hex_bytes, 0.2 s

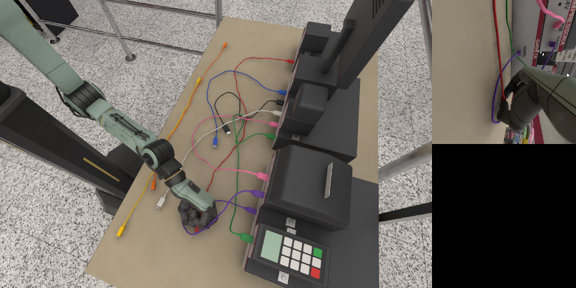R -86 673 58, -10 62 -78, 98 -6 -17, 0, tips 22 42 128, 25 68 131, 8 53 77, -14 51 68. Base. Camera 679, -4 89 46, 100 5 0

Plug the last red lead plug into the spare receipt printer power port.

8637846B4800800800FF3800800800800800800800800800800800800800800800
